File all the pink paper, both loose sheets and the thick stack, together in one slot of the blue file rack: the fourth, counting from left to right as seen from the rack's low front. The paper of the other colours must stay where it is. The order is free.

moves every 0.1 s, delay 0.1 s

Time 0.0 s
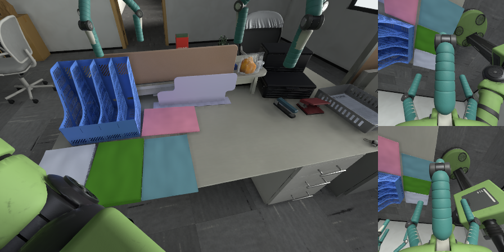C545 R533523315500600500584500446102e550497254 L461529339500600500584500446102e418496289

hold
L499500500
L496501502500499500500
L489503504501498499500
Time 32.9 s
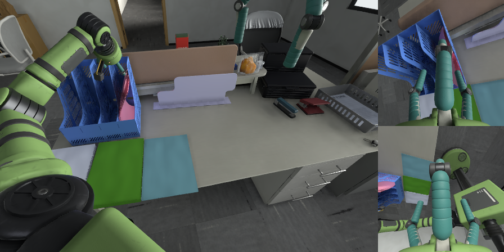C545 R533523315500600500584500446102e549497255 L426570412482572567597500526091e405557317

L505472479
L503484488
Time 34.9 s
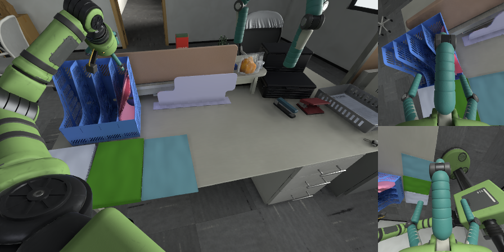C545 R533523315500600500584500446102e549497255 L428561405482572567597500526102e404554316

hold
hold
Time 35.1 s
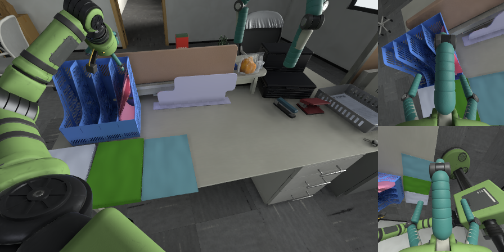C545 R533523315500600500584500446102e549497255 L428561405482572567597500526102e404554316

done
